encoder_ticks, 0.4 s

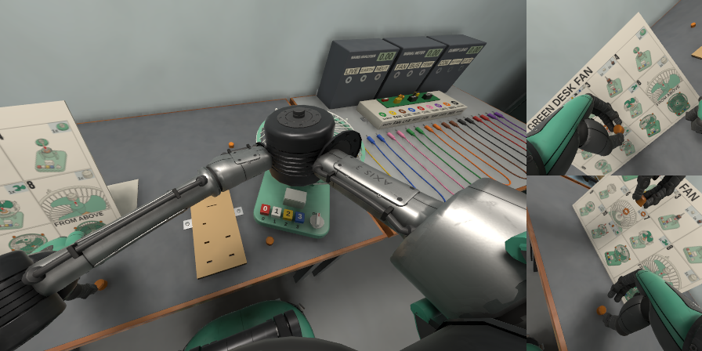R joints 89 -9 -96 105 41 -82 80, 307 238 54, 0 0 -100, 80 60 0, 27, tips 15 26 125, 24 67 125, 6 68 125, -10 40 66, -22 39 60. L joints 83 118 -63 134 94 -57 16, 378 389 191, 0 0 -100, -100 9 0, 10, tips 16 -34 124, 24 -61 126, 6 -57 125, -10 -42 59, -22 -40 54. Torso joints 204. Base. Camera 154 -26 446, 59 -23 -78, -30 -95 5
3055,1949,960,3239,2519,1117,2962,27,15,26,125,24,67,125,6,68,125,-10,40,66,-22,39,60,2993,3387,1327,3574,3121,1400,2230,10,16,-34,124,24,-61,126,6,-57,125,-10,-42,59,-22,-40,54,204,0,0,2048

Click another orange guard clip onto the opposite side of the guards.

3107,1944,934,3239,2556,1149,2995,27,15,26,125,24,67,125,6,68,124,-10,40,66,-22,39,60,2992,3387,1327,3574,3120,1400,2230,0,15,-39,123,23,-59,125,6,-54,124,-10,-42,59,-21,-40,54,204,0,0,2048
